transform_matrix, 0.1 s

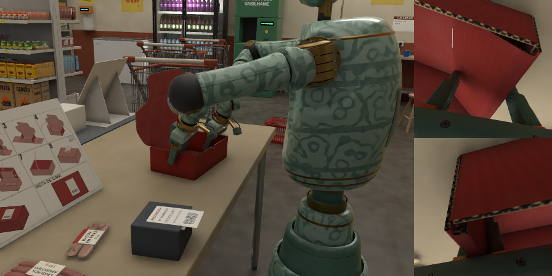R 462 -117 29, 41 -4 -91, 10 99 0, 9. L 486 109 65, 37 -22 -90, 9 98 -20, 65. Base. Camera -21 1215 502, 33 -90 -29, -94 -35 2
right matrix: -0.905 0.101 0.414 0.462 0.093 0.995 -0.040 -0.117 -0.416 0.002 -0.909 0.029; gripper: 0.009
left matrix: -0.923 0.091 0.375 0.486 0.008 0.976 -0.217 0.109 -0.386 -0.198 -0.901 0.065; gripper: 0.065
base: 0.000 0.000 0.000

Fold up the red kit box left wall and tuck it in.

right matrix: -0.904 0.102 0.415 0.463 0.094 0.995 -0.041 -0.117 -0.417 0.002 -0.909 0.029; gripper: 0.000
left matrix: -0.909 0.092 0.407 0.488 0.061 0.994 -0.087 0.122 -0.413 -0.055 -0.909 0.045
